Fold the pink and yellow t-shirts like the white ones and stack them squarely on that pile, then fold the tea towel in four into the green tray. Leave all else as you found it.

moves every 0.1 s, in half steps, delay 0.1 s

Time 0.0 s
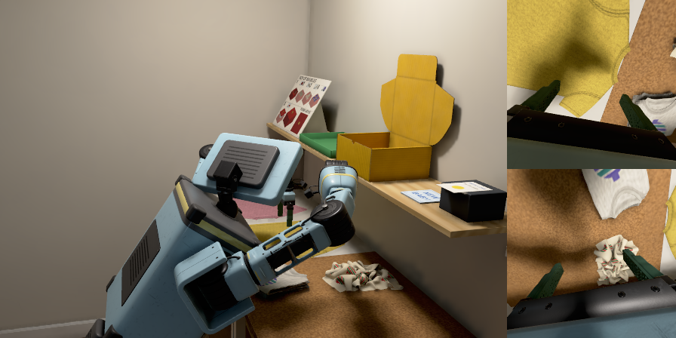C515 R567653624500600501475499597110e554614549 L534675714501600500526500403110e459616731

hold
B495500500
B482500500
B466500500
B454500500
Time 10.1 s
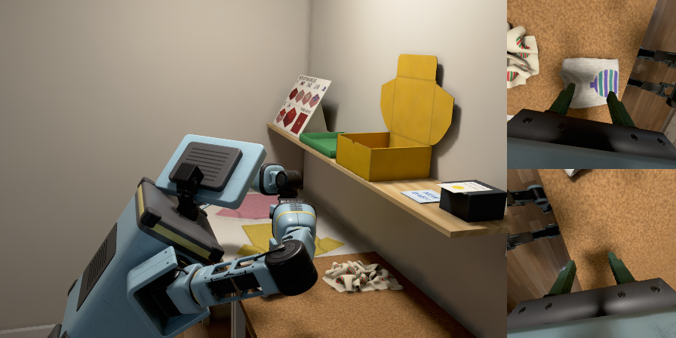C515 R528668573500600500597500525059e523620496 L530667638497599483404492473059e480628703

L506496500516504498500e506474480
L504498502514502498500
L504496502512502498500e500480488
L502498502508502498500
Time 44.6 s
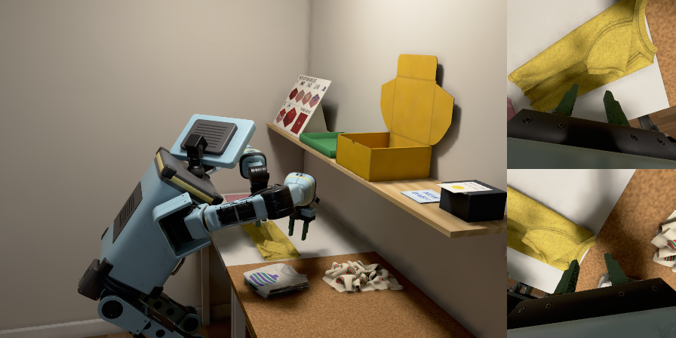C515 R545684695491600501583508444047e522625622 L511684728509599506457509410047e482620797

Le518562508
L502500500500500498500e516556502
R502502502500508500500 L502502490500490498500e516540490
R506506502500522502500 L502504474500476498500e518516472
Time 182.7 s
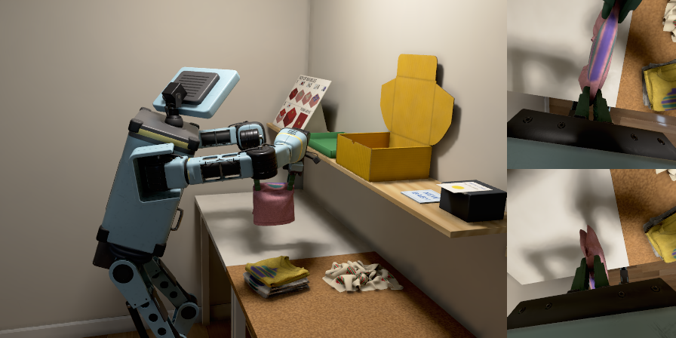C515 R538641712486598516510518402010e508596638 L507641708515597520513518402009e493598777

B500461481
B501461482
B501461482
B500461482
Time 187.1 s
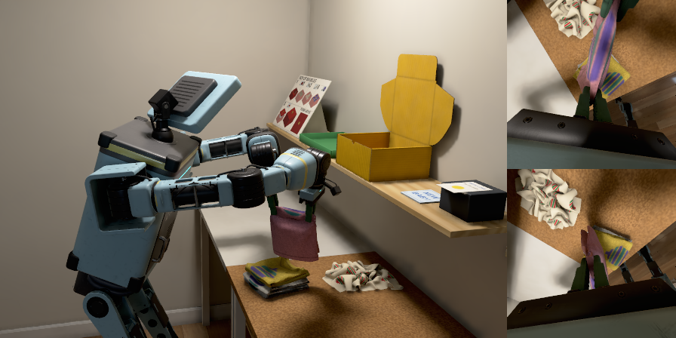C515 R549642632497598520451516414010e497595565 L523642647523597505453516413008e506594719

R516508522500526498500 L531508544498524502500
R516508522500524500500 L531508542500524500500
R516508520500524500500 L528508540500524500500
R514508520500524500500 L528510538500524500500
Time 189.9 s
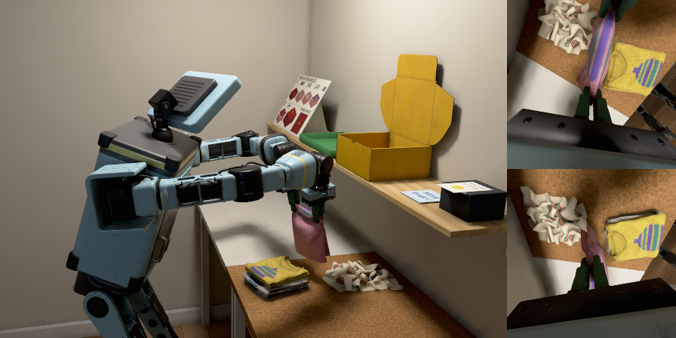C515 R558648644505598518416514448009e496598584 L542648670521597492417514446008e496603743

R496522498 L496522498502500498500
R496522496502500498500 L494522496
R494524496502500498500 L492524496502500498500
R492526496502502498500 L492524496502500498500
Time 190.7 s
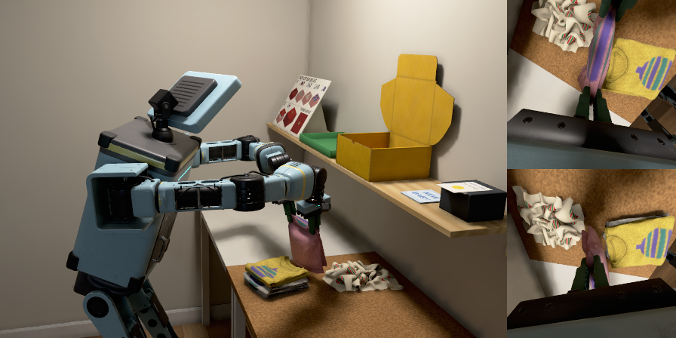C515 R555659643509597520416519449009e498602575 L538659668525597495418518446008e496607743

R480524486502502496500 L480524486502500496500
R476524484504500496500 L478524484504500496500
R476522484504500496500 L476522484504500496500
R476524484504500494500 L476522484502500496500
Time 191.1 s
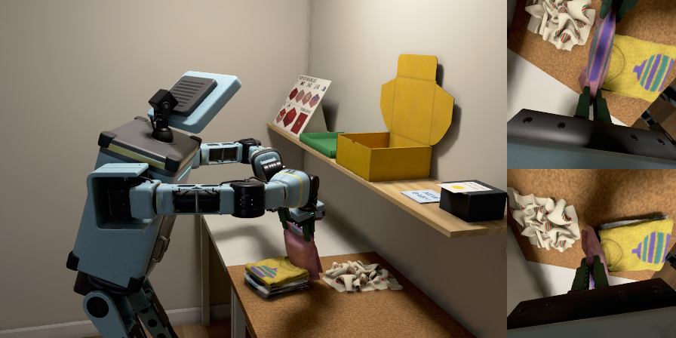C515 R550664640512597522416522450009e498604567 L534664665528596497419522446008e497610741

R476522484 L476524484502500496500
R474522484502500496500 L474522484504500496500
R474520482504502496500 L472520482504500496500
R472522480504502496500 L472520482504500496500
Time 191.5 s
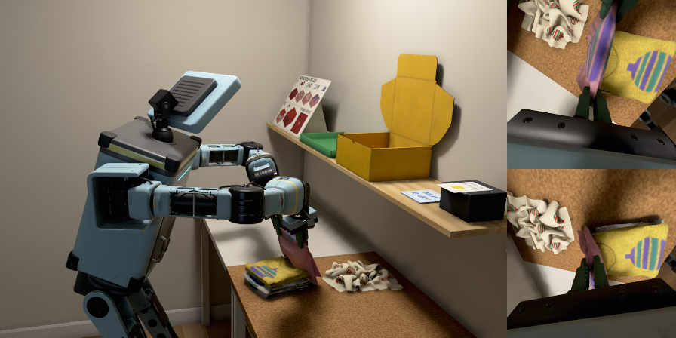C515 R544669636516596524417526450009e497605558 L528669662531595499419526447008e498612739

R472520482504500496500 L472522482504500494500
R474520482504500494500 L472520482e512506480
R474520482504500494500 L474520484502500496500
R474520482504500496500e492500470 L474520482504500496500
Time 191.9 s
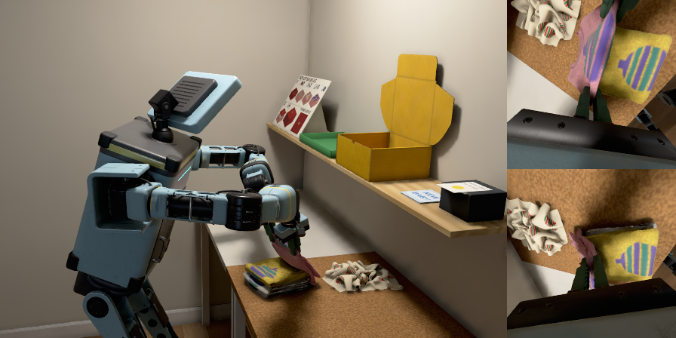C515 R538674632519594526418530451009e495607550 L522673658534594501421530447008e500615735

R474518482502500496500e492498474 L474520482504500496500
R474520482502500496500 L474518482502500496500
R474522482504502496500 L474520484502500496500
R476516484 L476518484504500494500
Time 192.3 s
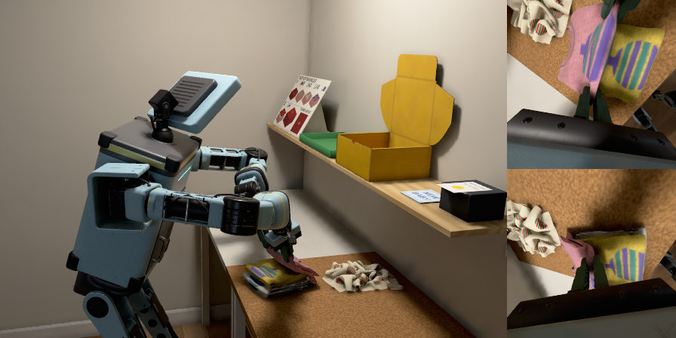C515 R532678629522593528419534452009e493608544 L516678654537593503422533447008e502618730

R476518484502500496500 L476518484
R476518484502500496500 L476518484502500498500
R478518486504500496500 L478518486502500496500
R480518486504500496500 L478518486504500496500
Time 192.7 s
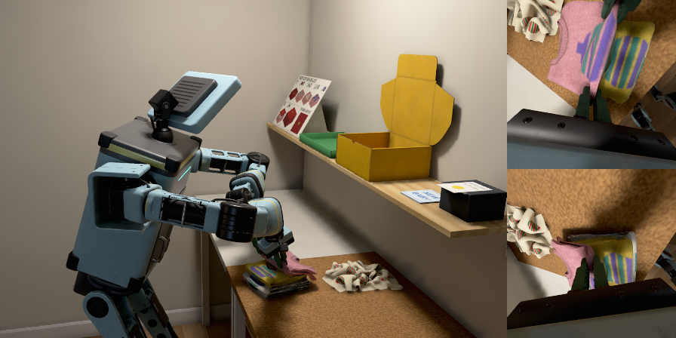C515 R527682625525592530420537453009e491610538 L511682651540591505423537448008e504621724

R480518486502500496500 L480516488504500496500
R482516488502500496500 L482514488502500496500
R482512490 L482512488
R482510488 L482512490
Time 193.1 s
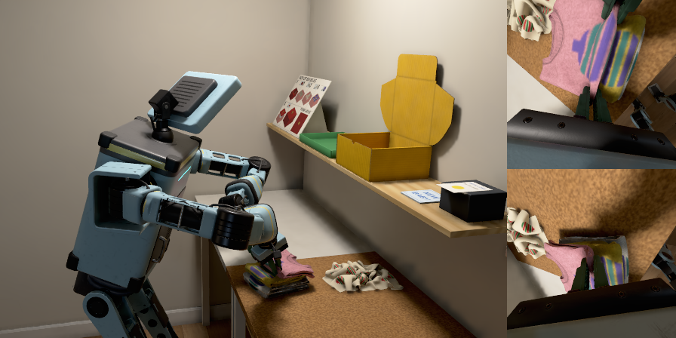C515 R523686623528591532421540453009e489613534 L507685649543590507424540448008e505625718

R486510488e496500490 L484510490
R486508490 L486508490
hold
R498500498
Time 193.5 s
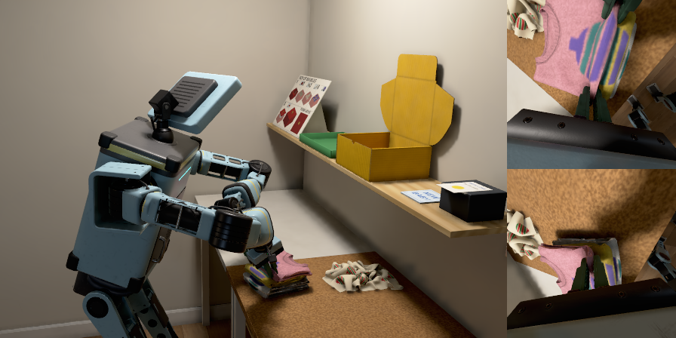C515 R520687621528591532421540453009e488613532 L504687646543590507424540448008e505628715

hold
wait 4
R500500502 L498500500502498500500
hold
R500498502500498498500 L496500500500498500500
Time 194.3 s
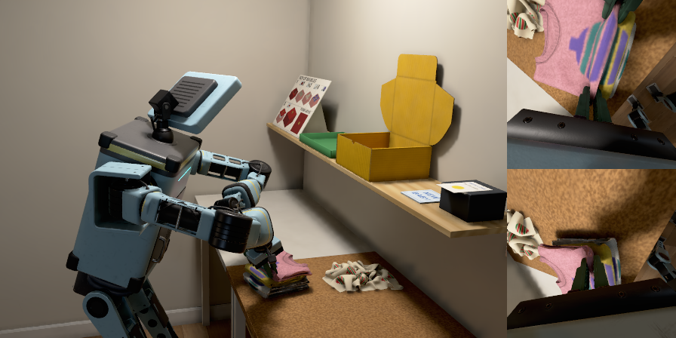C515 R520687621528591532421540453009e488613532 L503687646543590507425540448008e505628714

R500498502500496498500 L496498500500496498500
R500498502500496500500 L496498500500496498500
R500498502502496500500 L496498500500496500500
R500498502502496500500
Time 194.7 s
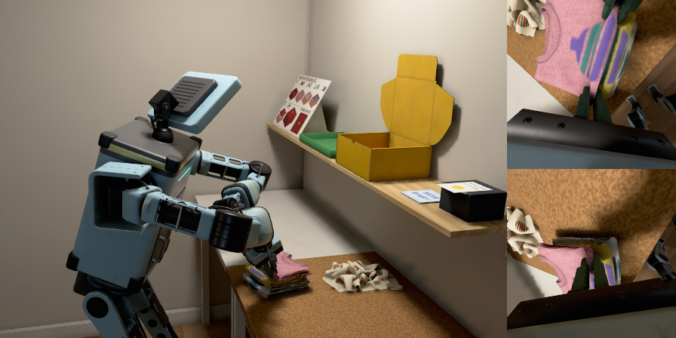C515 R520687621527591532422540451009e488613532 L503687646543590508426541446008e505628714

R500498502500496500510 L498498500500498500510
R498498498498498502509 L496498498500498502500
R494496496498500504514 L492496496498500504516
R492496494496500504500 L492496494496500504500
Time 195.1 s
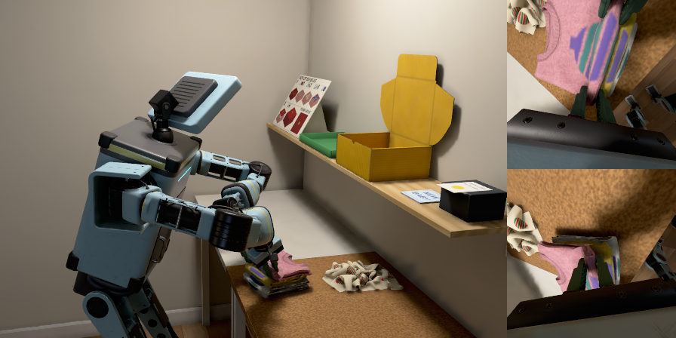C515 R519687621526591533423540450018e488613532 L502687646542590509427540445018e505629713

R490496494494500506514 L492496494494500506510
R490498494494500508500 L492496494494500508500
R492498494494500508510 L492498494496500508510
R492498494494498508500 L492498492496502508500
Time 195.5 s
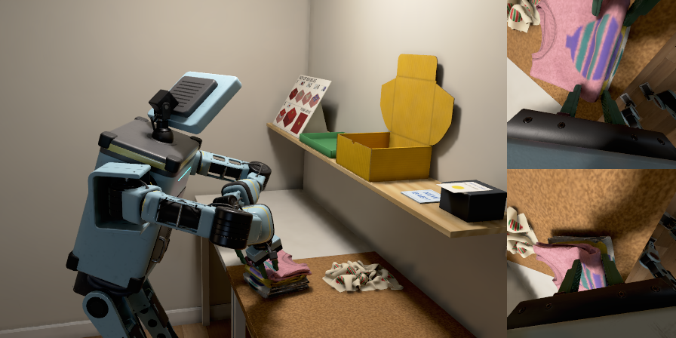C515 R517686620522593530422535448038e488611532 L500686645538592506425534444038e505629714

R492498492494498508510 L490498492494502508510
R492498492494500506500 L490498494494500506500
R490498494496500506504 L492498494494500506504e498496506
R492500496496500506500 L494500494496500506500
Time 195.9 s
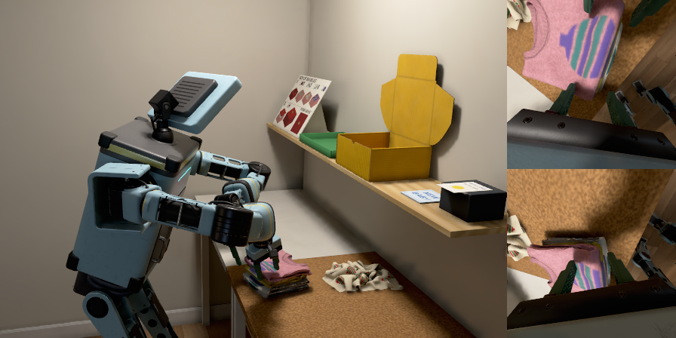C515 R516685619516595526420528446058e489610533 L498685644533594502423528443058e505629715

R496500496496500504500 L496498496498500504500
R498494498498500504500 L496494498498502504500
R500486498 L498486500
R500480498498500502500 L500480500498500502500
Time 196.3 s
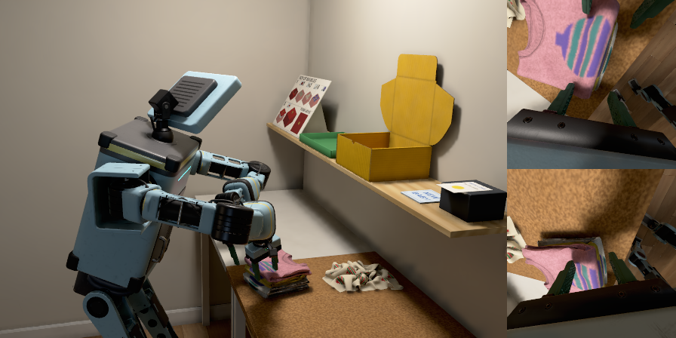C515 R514685618513596524419524446062e489609533 L497685643529596500421524443062e505629716

R498474500 L500474500498500502500
R500468502498500504500e502474504 L500468500498500504500
R502464500496500506500 L502466502496500504500
R508460504494500508500 L508460506494500508500
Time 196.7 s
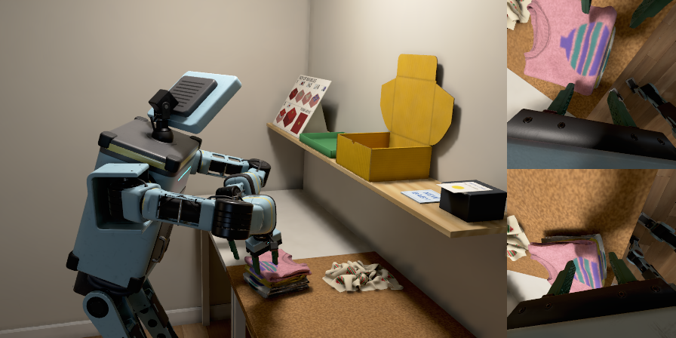C515 R514679618511597523419522446062e489605533 L497679643527596498421521443062e505626717

R514458510492498510500 L514456510492502510500
R526454518490498512500 L524454518492502512500
R534452526490498512500 L532454524492500514500
R538452530490500512500 L540452527490500512500
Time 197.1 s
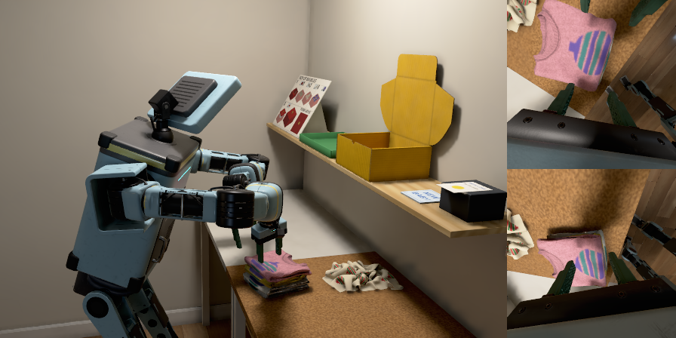C515 R517670620503598517418513444062e491600538 L500670645520598493419513443062e504621724

R540454529492500512500 L542454529492502510500
R540458527494500508500 L538458530494502508500e483472540
R534466524494500506500 L532466524494500508500
R520480514 L520480514
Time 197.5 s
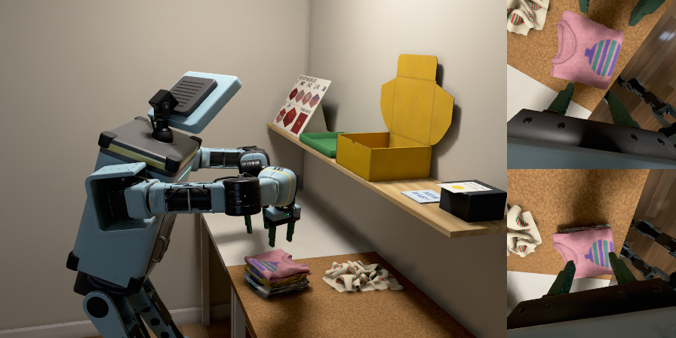C515 R526660626495599512418502443062e495596550 L508660651512598487418503443062e500615734

R506494506
hold
hold
B500500501
